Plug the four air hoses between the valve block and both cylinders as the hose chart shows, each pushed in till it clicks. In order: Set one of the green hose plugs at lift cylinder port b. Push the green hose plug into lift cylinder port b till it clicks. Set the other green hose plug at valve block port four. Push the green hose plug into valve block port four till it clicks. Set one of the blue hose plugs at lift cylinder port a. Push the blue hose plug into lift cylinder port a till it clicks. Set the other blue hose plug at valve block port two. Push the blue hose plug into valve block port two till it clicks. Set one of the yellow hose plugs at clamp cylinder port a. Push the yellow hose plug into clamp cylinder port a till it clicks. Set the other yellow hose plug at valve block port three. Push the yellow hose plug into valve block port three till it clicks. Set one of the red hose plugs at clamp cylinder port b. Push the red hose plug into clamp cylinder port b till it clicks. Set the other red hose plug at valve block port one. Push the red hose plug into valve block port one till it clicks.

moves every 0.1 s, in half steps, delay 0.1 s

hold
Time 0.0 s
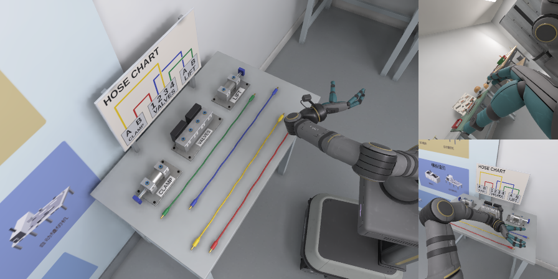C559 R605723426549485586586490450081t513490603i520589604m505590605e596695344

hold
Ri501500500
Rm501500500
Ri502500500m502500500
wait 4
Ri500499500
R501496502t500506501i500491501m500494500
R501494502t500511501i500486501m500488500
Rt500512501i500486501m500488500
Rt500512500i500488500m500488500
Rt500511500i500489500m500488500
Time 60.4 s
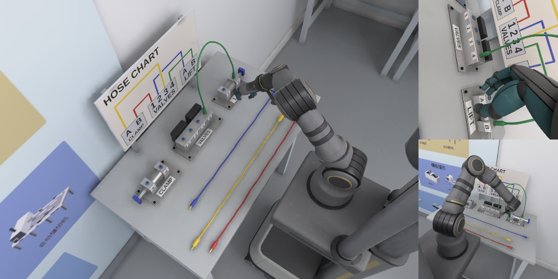C559 R522761452496595530400494505026t513520604i520559605m505559605e546669376

R576518583483544500500
R578526583482544501500
R584536580484544501500
R588544576484542501500
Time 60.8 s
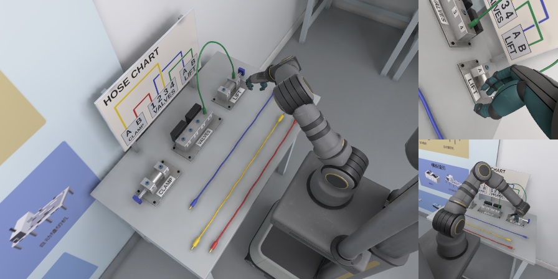C559 R536765466503598519406496533026t513520604i520559605m505559605e547677388

R586548567487538501500
R580548559489534500500
R566542547492528500500
R553534537492522500500
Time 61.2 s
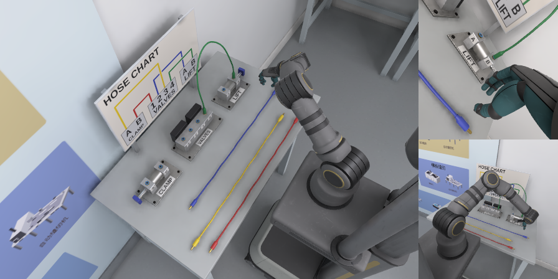C559 R548772476505599512413499550026t513520604i520559605m505559605e549683395

R534522523
hold
R506504503500502500500
hold
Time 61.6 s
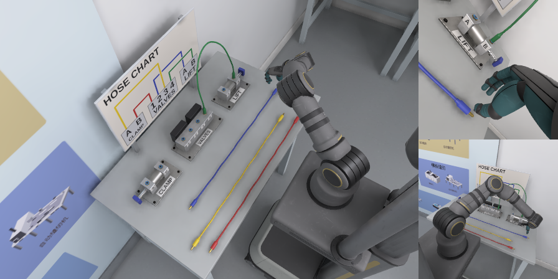C559 R554776479506599508417500556026t513520604i520559605m505559605e552688400

hold
R504512499e496510501
R507524496
R510540493
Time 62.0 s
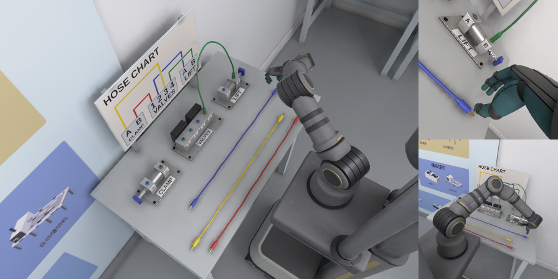C559 R554777479506599509417500556026t513520604i520559605m505559605e552689400

R510546493
R509548494500502500500
R507546496
R503540497
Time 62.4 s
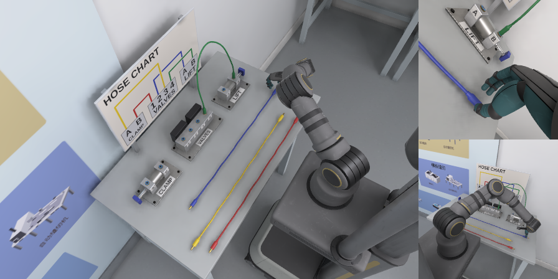C559 R556784478506599509418500557026t513520604i520559605m505559605e552692402

R501532499
R503520500
hold
hold
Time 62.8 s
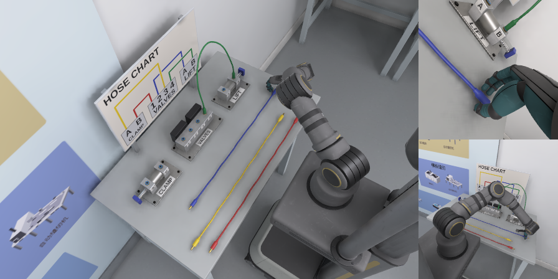C559 R556788478506599509418500557026t513520604i520558605m505559605e553695403

Rt500504501i500496501m500494500
hold
Rt500504500m500494500
Rt500506500i500493500m500494500
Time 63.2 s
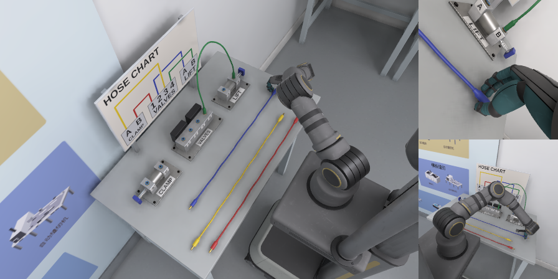C559 R556788478505599509418499557021t513523605i520558606m505554606e553695403

R501510499t500506499i500492499m500494499
Rt500505500i500491499m500494500
Rt500501500i499490499m500499500
hold
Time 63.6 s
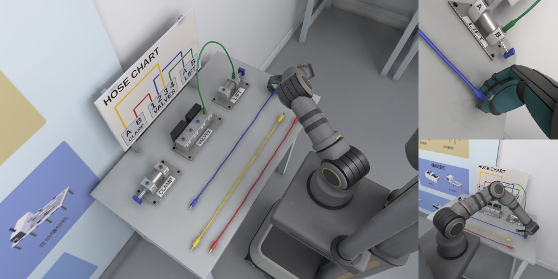C559 R556788478505599509418499557011t513526605i521551606m506549606e553695403

Ri499493499m500500499
Rt500508498i499496498m500495498
Rt501516495i499492497m499491497
Rt502523491i498489495m499488495
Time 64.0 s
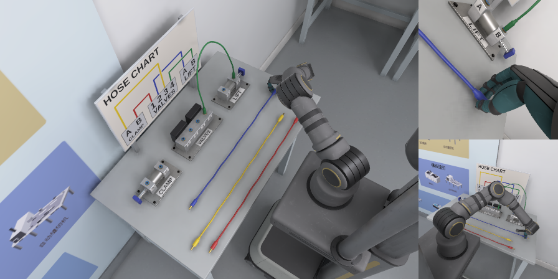C559 R556788478505599509418499557010t513527605i520550606m506549605e553695403

Rt503523491i498488496
hold
Rt502522491
hold
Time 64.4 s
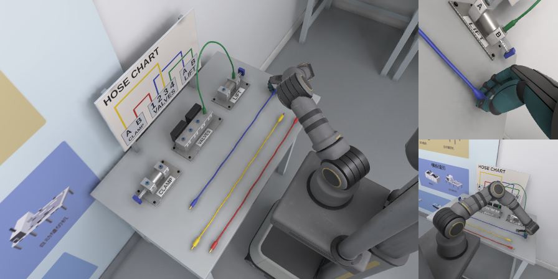C559 R556788478505599509418499557008t513528605i521549606m506549606e553695403

hold
R497488500493500504500
R493466501483502511500
R486444506476504518500
R480430505469506522500
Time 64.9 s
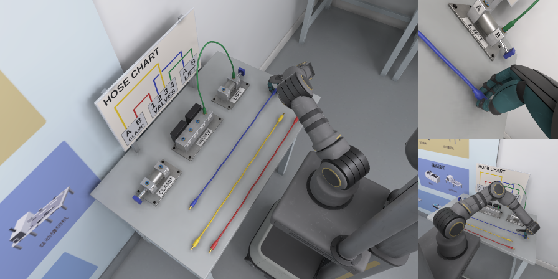C559 R556787478503600506418499558008t513528605i521549606m506549606e553695404

R472432505464508527500
R465436507462510529500
R459444507462512532500
R456450507462514532500
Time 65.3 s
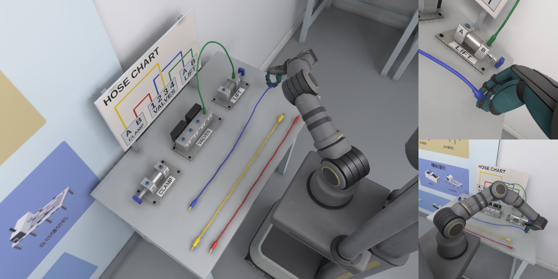C559 R551776478490599487421499561008t513528605i521549606m506549606e557693405

R455458505463516534500
R455462505466516534500
R455466502467520535500
R455470500471522536500
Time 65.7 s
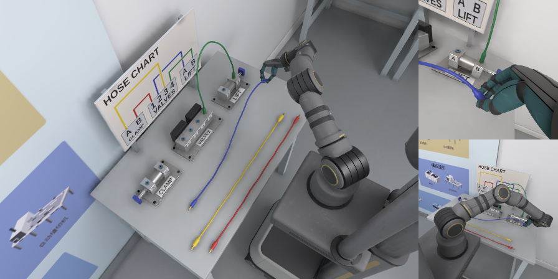C559 R543768479471590469426499568008t513528605i521549606m506549606e562696408

R456474498471524536500
R455476497474526537500
R455478497474526537500
R456480495477528537500
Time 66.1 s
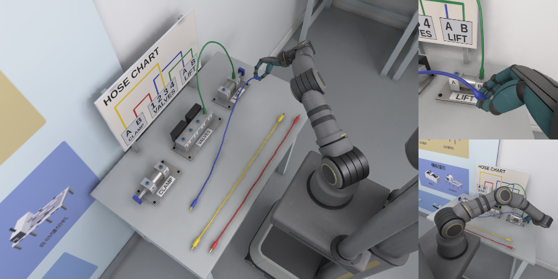C559 R535763478449576460436498577008t513528605i521549606m506549606e564696409

R456480495477528537500
R455482494477528537500
R452484494476530535500
R451488492477530534500t504522491i497489495m499488494
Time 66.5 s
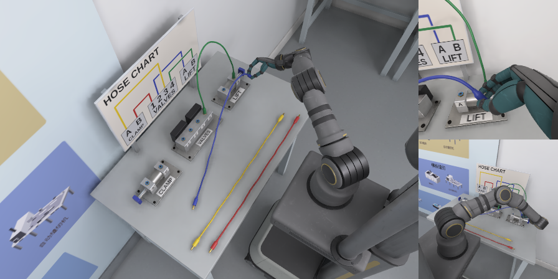C559 R527759477429559461450497586008t512528605i521549606m506549606e564695408

R449494494480534534500
R446500494483536531500
R443506494484540530500e475488486
R442510492487540527500
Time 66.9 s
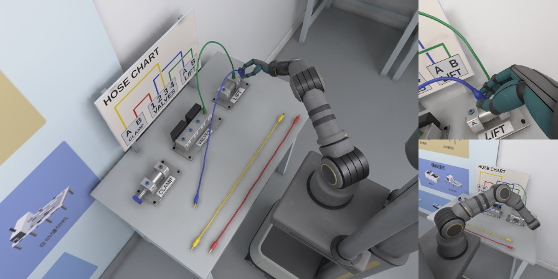C559 R518757477413539469467500594008t513528605i520549605m507548606e562692407

R445514495488540523500
R449512494490536521500
R458512497491530517500
R465510495493524513500
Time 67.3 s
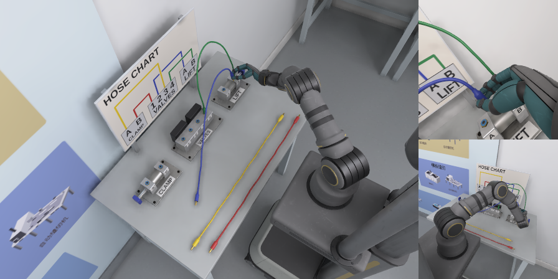C559 R509759476404525487488504599008t513528605i520549605m507548606e558691404

R479506498496516507500
hold
hold
hold
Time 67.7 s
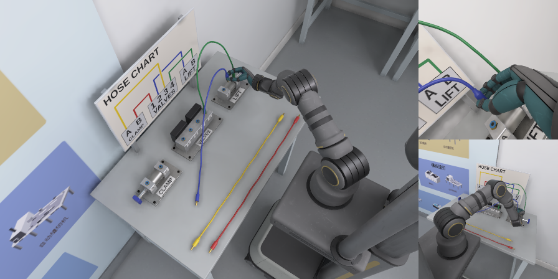C559 R504760476402519497498506600008t513528605i520549605m507548606e556690403

hold
hold
R500500500
R497506497501500504500
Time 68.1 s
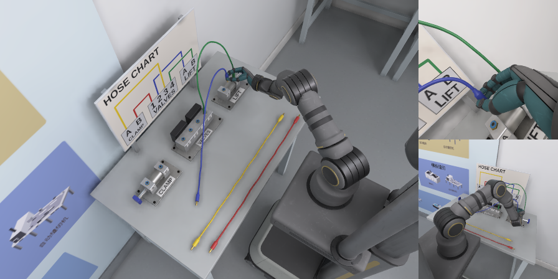C559 R504760476402519497499506600008t513528605i520549605m507548606e556690403

R492516491506500509500
R486526489507500513500
R483532486510500516500
R485536487508500514500
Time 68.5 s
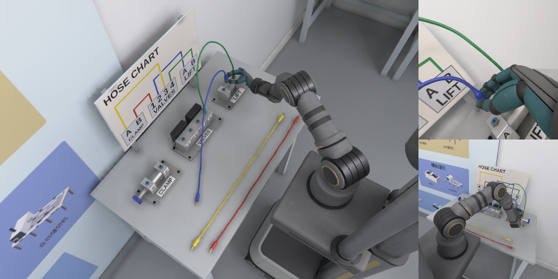C559 R503763475401514498498503600008t513528605i520549605m507548606e555695405

R487534490506500511500
R493526493504500507500
R496516496
hold
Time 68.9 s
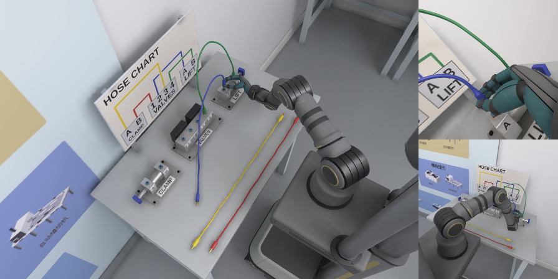C559 R501767473400509498498500600008t513528605i520549605m507548606e555700406

hold
hold
Ri499490496
hold
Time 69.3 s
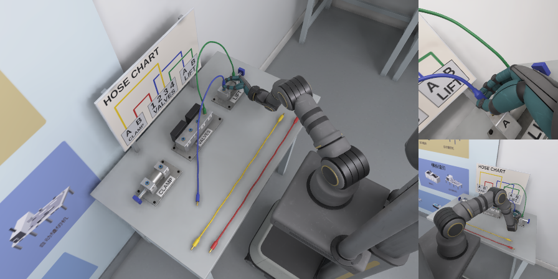C559 R501768473400509498498500600008t513528605i520549605m507548606e554701406

R501502501
R501504501
R501506501
R501506501
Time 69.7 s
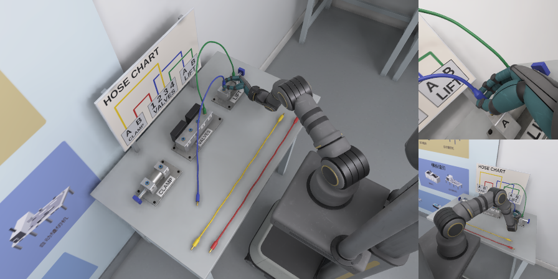C559 R501768473400509498498500600008t513528605i521549605m507548606e555701406

R501506501
R500506500500500497500
R500506500499500496500
R499506499499500493500
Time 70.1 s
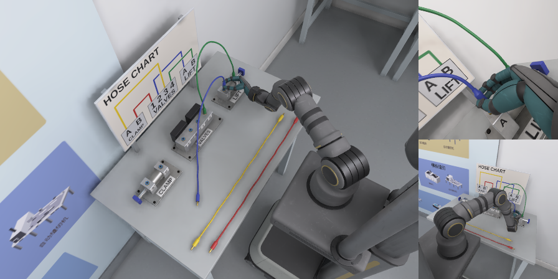C559 R501769473400509498498500600008t513528605i521549605m507548606e555702407

R497506500
R497508500500500494500
R499508501499500496500
R500510500
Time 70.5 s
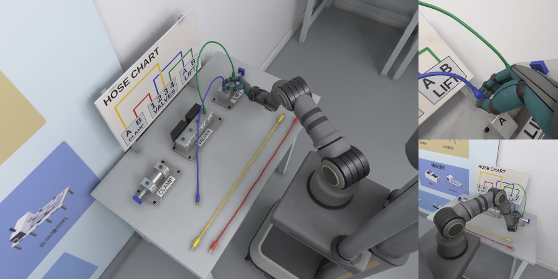C559 R501770474401512498498500600008t514528605i521549605m507548606e554702406

hold
hold
hold
Rt502524490i496489496m497486493
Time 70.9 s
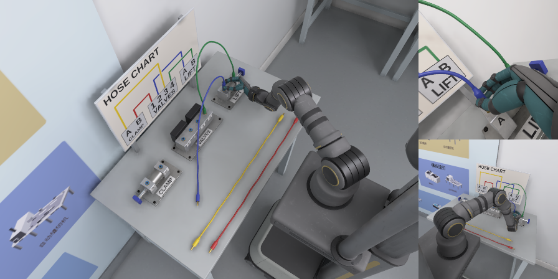C559 R501771474401513498498500600008t515528605i522549606m507549606e554702406

R499508499500500494500t502525489i496488495
R497508497502500490500
R497508497503500489500i498486495m502488494
R499508496
